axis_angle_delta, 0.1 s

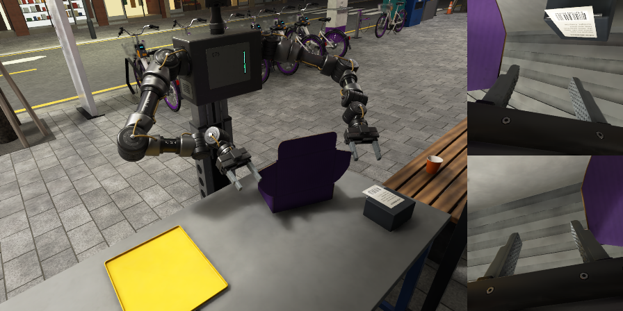R 588 -226 190, 90 2 -44, -3 100 0, 68. L 715 202 189, 74 -51 -44, 56 83 -1, 68. Base. Camera 1250 -659 747, -75 43 -50, 53 84 -7

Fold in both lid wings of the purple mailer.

right position: -1.4 0.9 0.2; rotation: -0.18 -0.98 0.00 1.6
left position: -1.6 0.0 0.1; rotation: -0.29 -0.86 -0.41 1.2
base: 0.0 0.0 0.0
